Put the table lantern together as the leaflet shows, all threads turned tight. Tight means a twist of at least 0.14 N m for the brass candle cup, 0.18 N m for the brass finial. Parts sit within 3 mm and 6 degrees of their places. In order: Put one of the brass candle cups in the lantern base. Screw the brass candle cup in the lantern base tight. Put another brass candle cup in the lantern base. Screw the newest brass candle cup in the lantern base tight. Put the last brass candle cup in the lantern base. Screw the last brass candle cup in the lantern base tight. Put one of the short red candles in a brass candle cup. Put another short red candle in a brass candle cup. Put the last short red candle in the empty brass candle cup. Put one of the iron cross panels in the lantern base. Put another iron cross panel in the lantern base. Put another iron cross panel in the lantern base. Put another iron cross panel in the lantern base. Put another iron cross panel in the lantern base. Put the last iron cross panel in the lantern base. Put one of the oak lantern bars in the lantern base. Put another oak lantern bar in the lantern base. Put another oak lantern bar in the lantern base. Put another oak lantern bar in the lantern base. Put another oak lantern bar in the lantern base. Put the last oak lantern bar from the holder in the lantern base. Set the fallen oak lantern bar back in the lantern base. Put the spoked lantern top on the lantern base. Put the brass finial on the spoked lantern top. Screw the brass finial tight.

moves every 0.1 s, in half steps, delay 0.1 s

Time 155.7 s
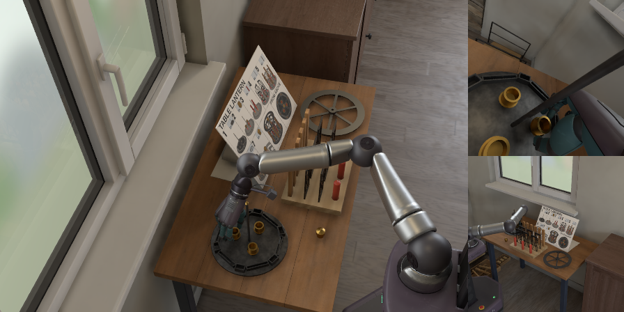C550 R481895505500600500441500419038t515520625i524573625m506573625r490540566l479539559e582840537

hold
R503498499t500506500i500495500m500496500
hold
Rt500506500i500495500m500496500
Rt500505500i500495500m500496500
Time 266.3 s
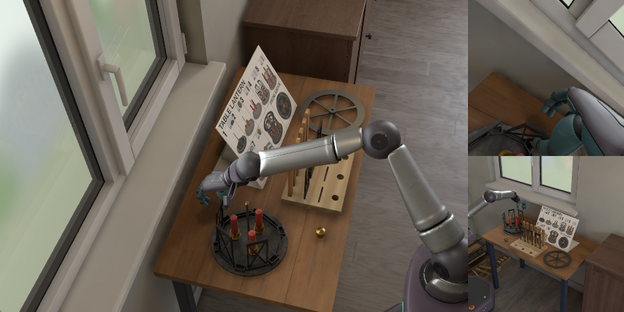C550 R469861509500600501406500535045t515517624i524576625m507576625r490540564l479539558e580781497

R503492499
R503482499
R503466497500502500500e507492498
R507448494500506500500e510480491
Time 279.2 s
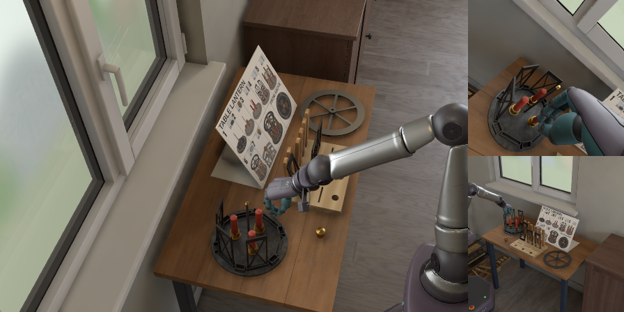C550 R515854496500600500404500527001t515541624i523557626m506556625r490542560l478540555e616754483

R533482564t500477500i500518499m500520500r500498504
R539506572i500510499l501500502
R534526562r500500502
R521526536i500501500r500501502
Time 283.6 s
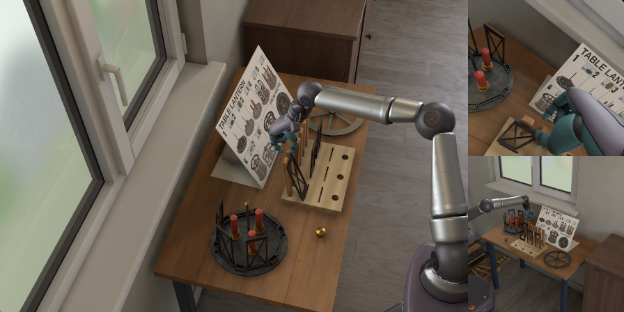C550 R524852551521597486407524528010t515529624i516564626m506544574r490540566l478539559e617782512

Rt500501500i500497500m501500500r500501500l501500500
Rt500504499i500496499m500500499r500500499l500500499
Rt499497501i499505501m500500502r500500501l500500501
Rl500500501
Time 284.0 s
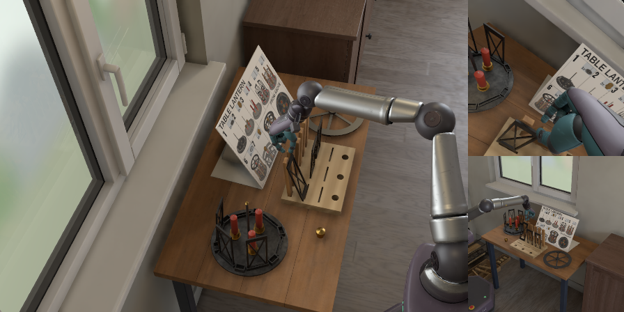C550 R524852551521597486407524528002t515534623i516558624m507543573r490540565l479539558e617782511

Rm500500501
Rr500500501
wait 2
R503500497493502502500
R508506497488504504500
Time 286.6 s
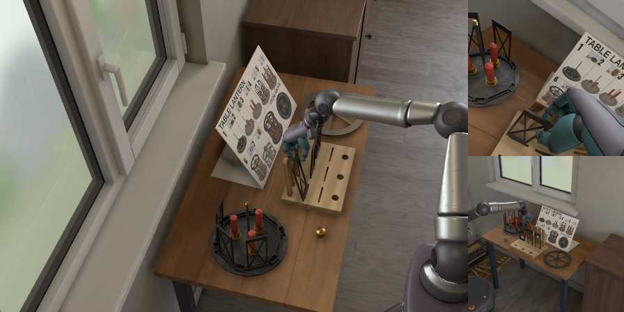C550 R533858548513598482406518529007t515531624i515563625m506543575r490540566l479539560e629783512

R520494493502500507500
R518496492500500506500
R513496494500500504500
R510498495
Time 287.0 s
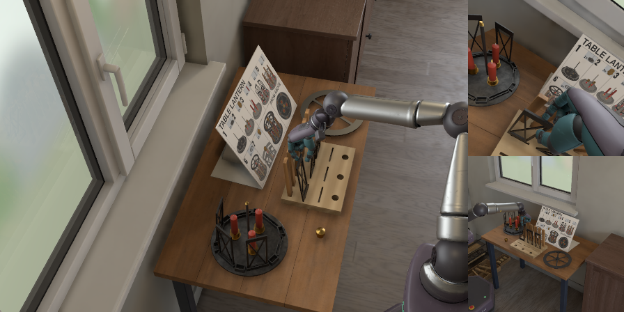C550 R536858547509598483405514529007t515531624i515563625m506543575r490540566l479539560e634782511

R505498493504500501500
R500498489509500499500
R497498484514498497500
R495498479519498496500
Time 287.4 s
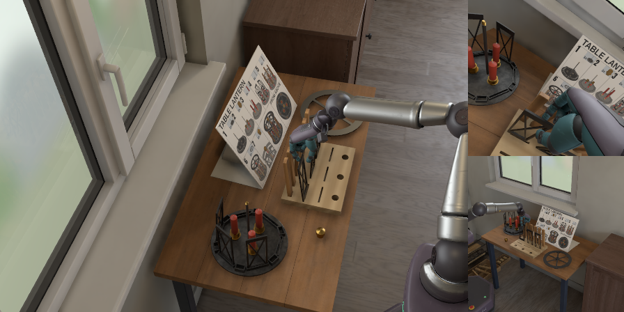C550 R537858546508599486405512530007t515531624i515563625m506543575r490540566l479539560e636780510

R497498480517498496500
R497498484515498495500
hold
hold
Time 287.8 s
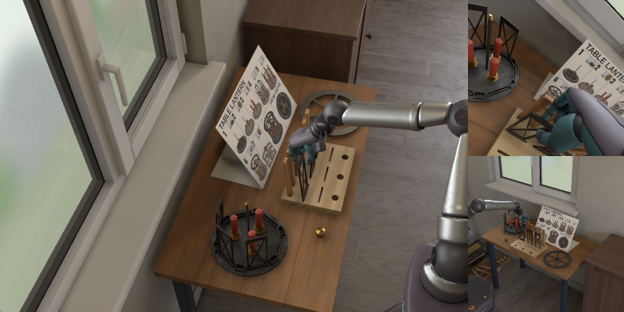C550 R536857544511599496405512529007t515531624i515563625m506543575r490540566l479539560e634775506

R501498498
hold
hold
hold
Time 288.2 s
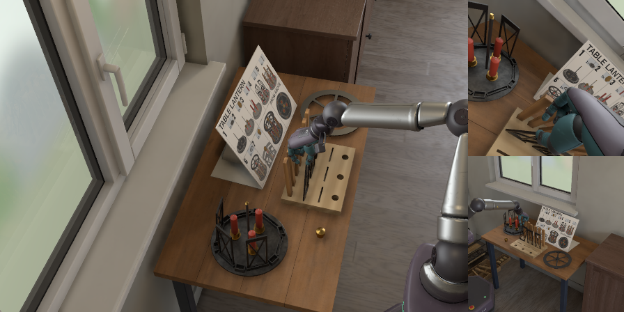C550 R536857544512599497405512529008t515530624i515563625m506543575r490540566l479539560e633774505

hold
hold
R503486499e506502500
R504476501499500502500
R511474517493500506500
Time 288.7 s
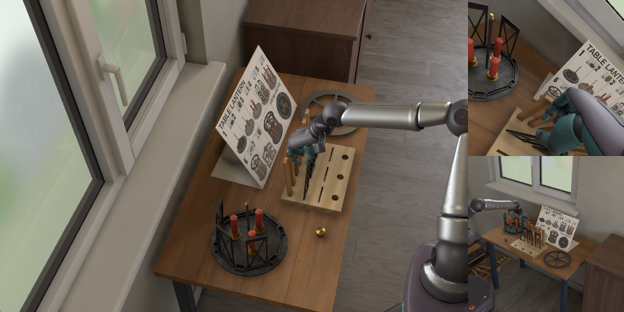C550 R536857544512599496405512529008t515530624i515563625m506543575r490540566l479539560e633774505

R520484533487502512500
R529496547481502516500
R533502555480502518500
R533506560480502520500
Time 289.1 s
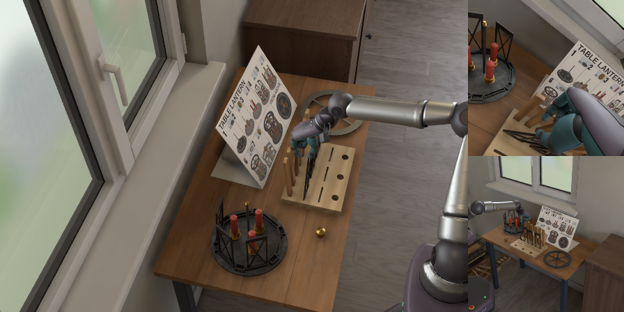C550 R539854548506599490405509530008t515530624i515563625m506543575r490540566l479539560e638779508

R530508556480502520500
R526516540484500515500
R516526521489500511500
R507530503493500506500
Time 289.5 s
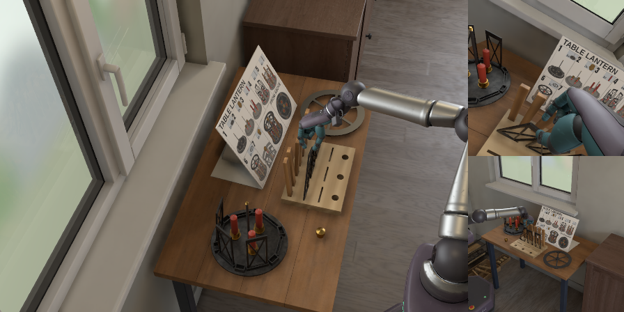C550 R543856558495597478405502530008t515530624i515563625m506543575r490540566l479539560e644791514

R501530492e509526510
R498524489
R498518489
hold
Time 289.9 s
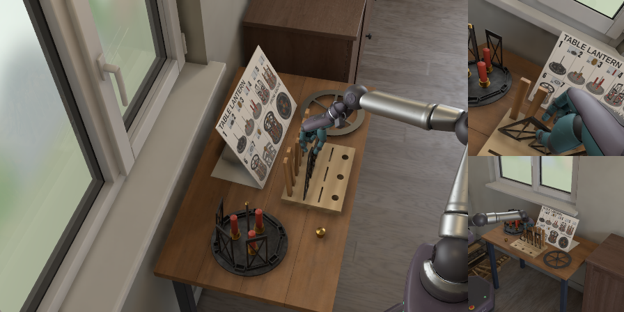C550 R544861558492596475405500530008t515530624i515563625m506543575r490540566l479539560e646796516

hold
hold
hold
R502500501t500505500i500495500
R501500503
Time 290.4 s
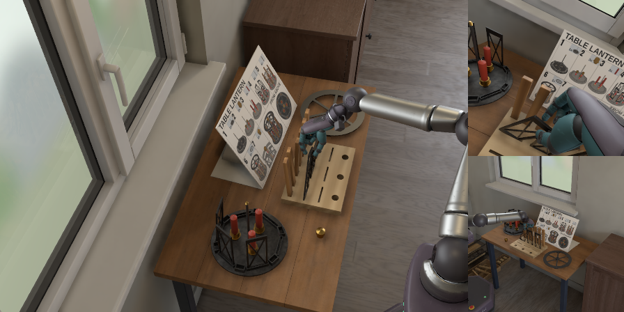C550 R544862557492597475405500530007t515531624i515563625m506543575r490540566l479539560e647796516

R501500503t500505500i501495500
Rt500504500i501495500
Rt500504500i501495500
Rt500504500i500495500
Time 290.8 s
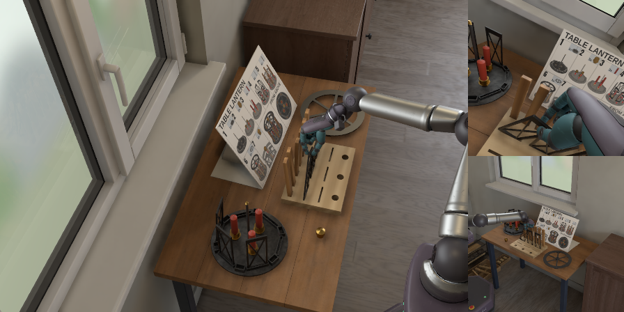C550 R544863558492597475404500530000t515537624i516556626m506543574r490540566l479539560e646796516

Rt500505500i500499500
Rt500503499i500495498
Rt501507497i502491496m500500497r500500498l500500498
Rt501510496i502487495r500500497l501500497
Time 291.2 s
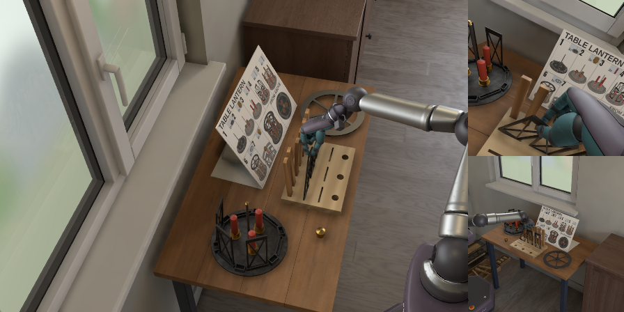C550 R544862558492597475405500530000t515538625i516555626m506543574r490540566l479539559e646796516

R501496496503500499500t501511496m500500497r500500497
R500494494504500500500m500500497r500500497l501501497
R500490489507500498500m500500497r500500497
R497486484510500497500t501509497i502490497m500500497r500500497l500500498
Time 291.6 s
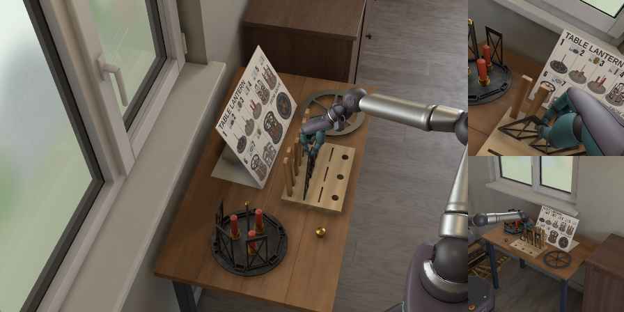C550 R544862557493597477405500530000t515539624i516554625m507543570r490540562l479540556e646796516

R496482477514500497500t500505498i501494498m500500497r500500497l500500498
R494480470521500495500i501495498m500500497r500501498
R493478463526500495500m500501498l500501499
R493476457528500494500i501494498
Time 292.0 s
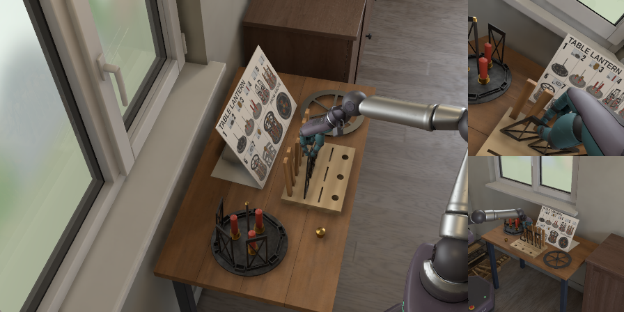C550 R543860554495599486404499530000t515538624i516554625m507544566r490541559l479540553e646790513

R492476454528500494500t500507498i501493498r499501499
R492476454528500494500t500508498i501492497m500500499l500501499
R489478455526500493500t501509497i502490496r500501498
R490478460524500494500t501510497i502490496m500500498r500501498l500501499
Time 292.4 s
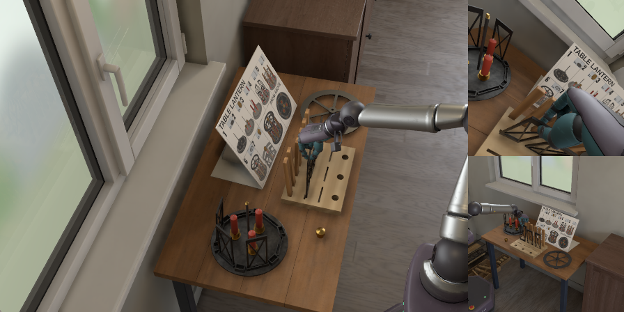C550 R541856547499600503404498530000t515538624i516553625m507544565r490542558l478541553e644776505

R493478467519500494500t502512496i502489496l500500499
R495478474514500497500l500500499
R499482485m500501499
R500484494t501511496r500501499
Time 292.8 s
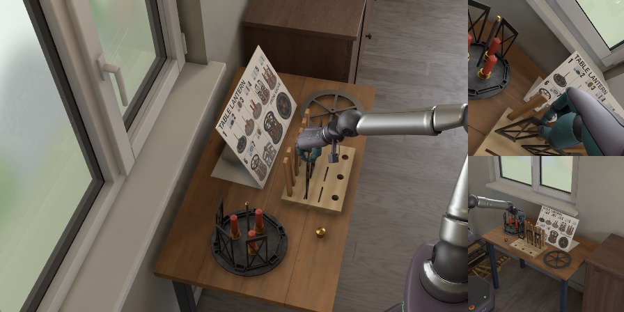C550 R540853542502599514404498529000t515538624i517553625m507544563r490542556l478542551e639765496

hold
hold
hold
hold
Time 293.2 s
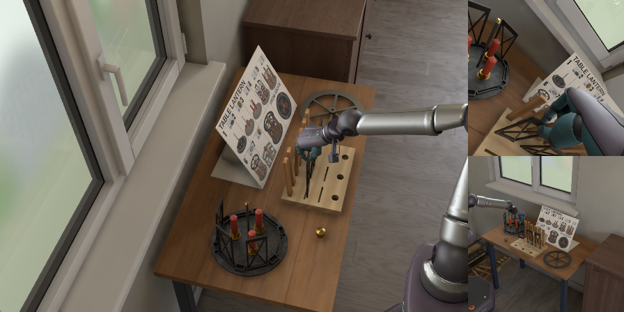C550 R540851542502599515404498529000t515539624i517553625m507545563r490543556l478542551e639764494

hold
hold
R501488496
R501478496e508500497
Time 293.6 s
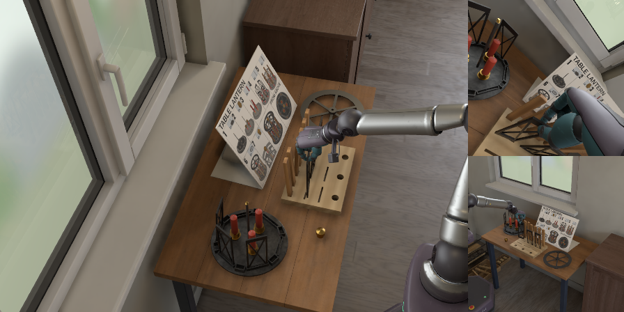C550 R540851542502599515404498529000t515539624i517553625m507545563r490543556l478542551e639764495

R501474498e510500497
R500480496
R494488483
R484494464502502501500
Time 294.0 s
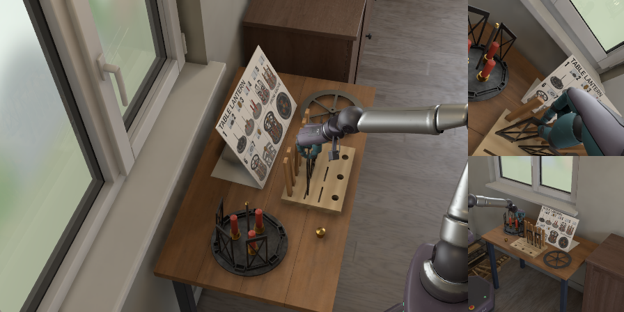C550 R540848542502599515404498529000t515539624i517553625m507545563r490543556l478542551e640764494

R468496432502504501500
R453496405501506503500
R443498384499508502500
R440498377499508502500t502511497
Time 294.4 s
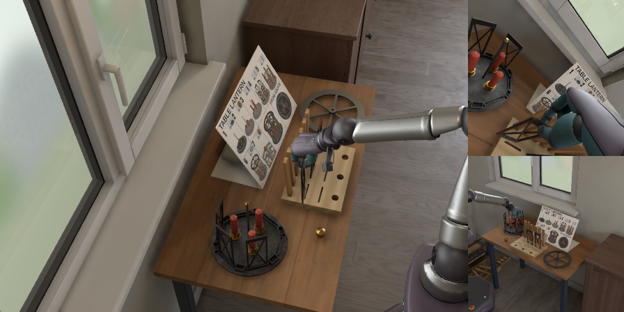C550 R534848530502599515405497532000t515539624i517553625m507545563r490543556l478542551e634758488

R439498374501506503500e421452414
R439500374501506503500
R442516382501506503500e426474429
R447530392499506502500e424486441
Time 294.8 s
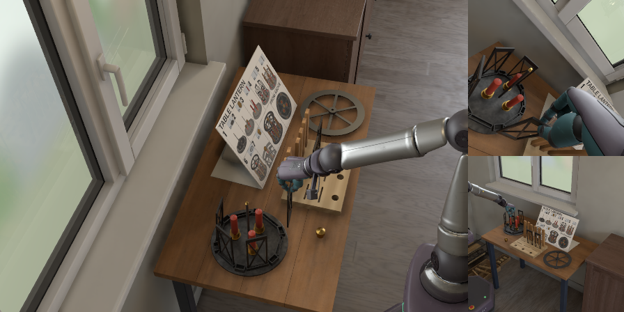C550 R523848508501599515407496536000t515539624i517554625m507545563r490543556l478542551e620749473

R460540419499506502500e433496462
R476538446
R489524472
hold
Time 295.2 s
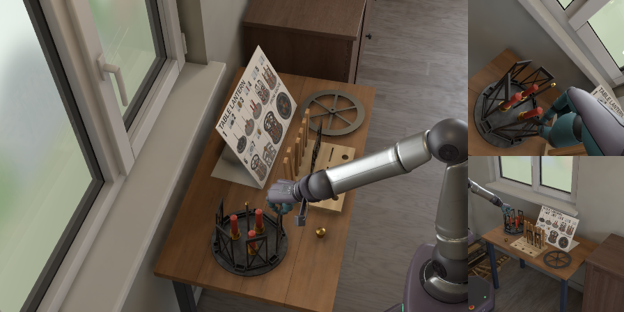C550 R516855495501599515408495538000t515539624i517554625m507545563r490543556l478542551e608747464

hold
hold
hold
hold
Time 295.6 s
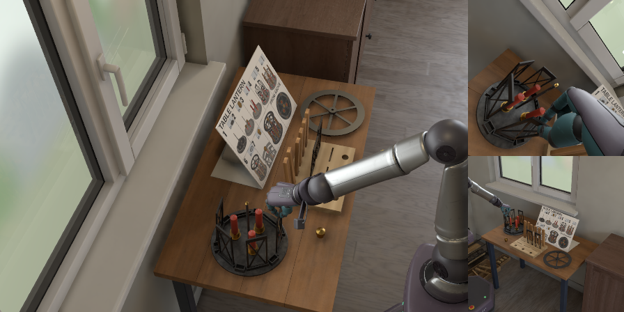C550 R516856494501599515408495538000t515539624i517554625m507545563r490543556l478542551e607747464

R502500501
R501500503
Rt503511496
hold
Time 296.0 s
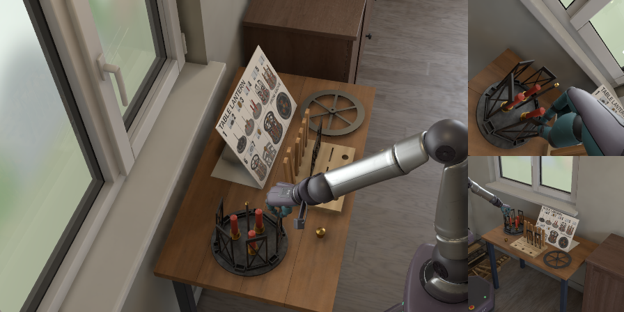C550 R516856494501599515408495539000t515539624i517554625m507545563r490543556l478542551e607747464

hold
R502502501
R502504501502500501500
R500508500
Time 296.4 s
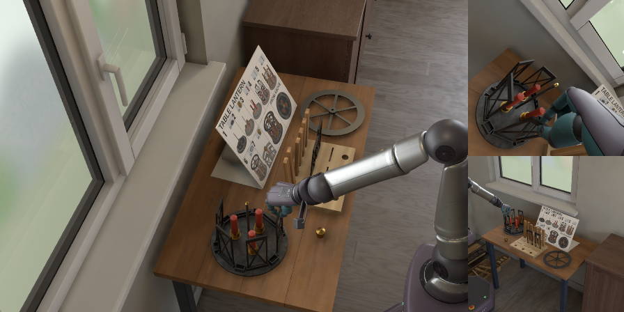C550 R516856494501599515408495539000t516539624i517554626m507545563r490543556l478542551e607747464

R500506500
R500506500
R500506500
R500504500503500499500
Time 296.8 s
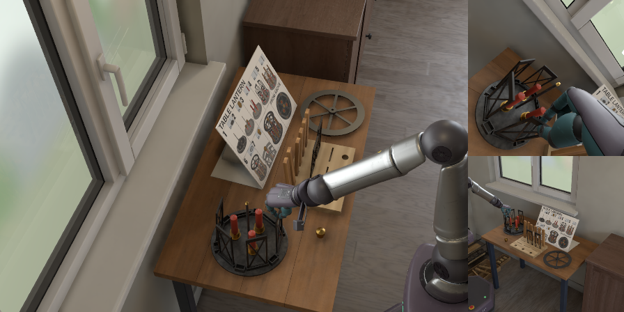C550 R515858495501599516408494538000t516539624i517554626m507545563r490543556l478542551e605747464

hold
hold
hold
hold
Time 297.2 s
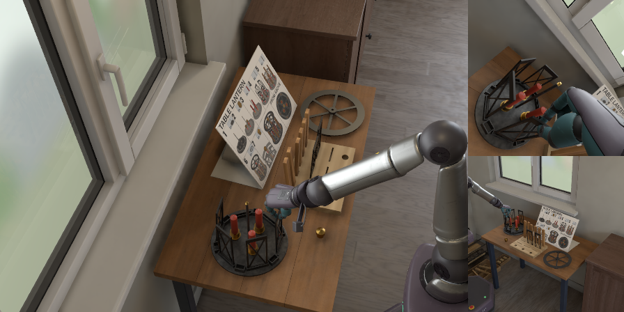C550 R515858495501599517408495538000t516539624i517554626m507545563r490543556l478542551e604748464

R504498500499498502500
hold
R504498500500496500500
R502498501500496500500
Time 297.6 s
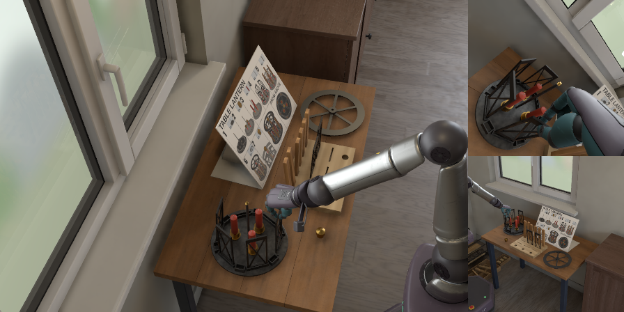C550 R515858495501599517407494538000t516539624i517554626m507545563r490543556l478542551e604748464

R502500501500496500500
R503506499
R503510499500498500500
hold
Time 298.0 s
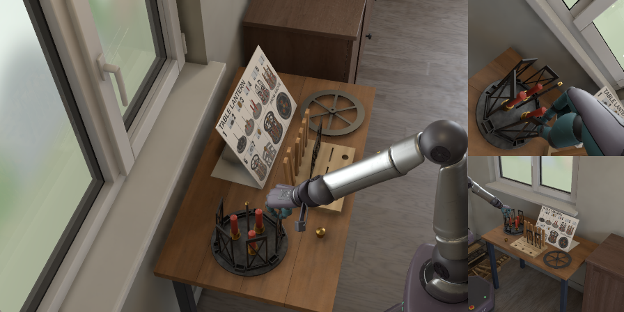C550 R515859495500599517407494536000t516539624i517554625m507545563r490543556l478542551e604748464

hold
hold
hold
R504498500
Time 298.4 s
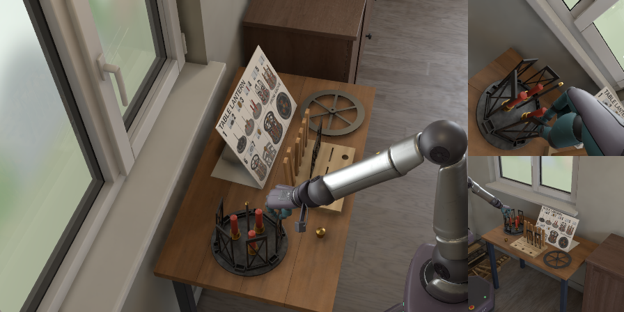C550 R515859495500599517407494535000t515539624i517554625m507545563r490543556l478542551e604748464

R504492500
R504490500
hold
hold
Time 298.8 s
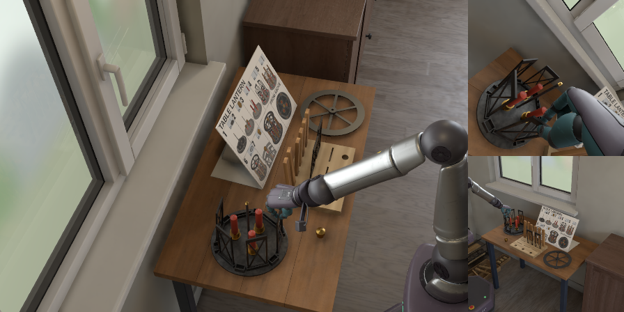C550 R516858494501599517407495535000t516539624i517554626m507545563r490543556l478542551e605748464

hold
hold
R499498502
R497498501500498500500
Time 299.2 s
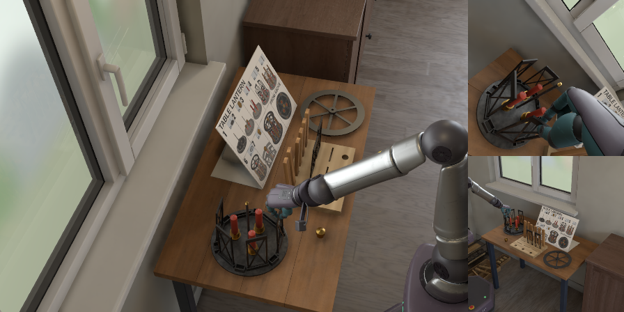C550 R516858494500599517407494535000t516539624i517554626m507545563r490543556l478542551e605747464

R497498501
R497498501502496501500
R498500499
R498500499
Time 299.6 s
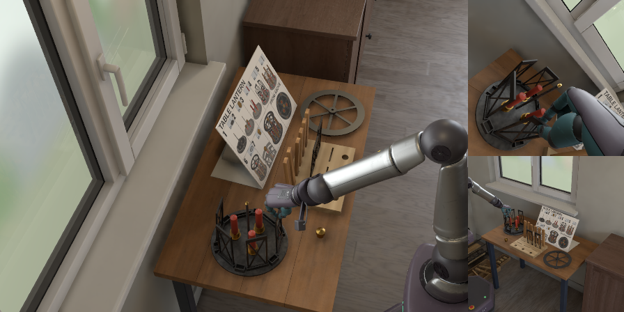C550 R515858495500599517406494534000t516539624i517554626m507545563r490543556l478542551e605748465

hold
R500498500
hold
hold
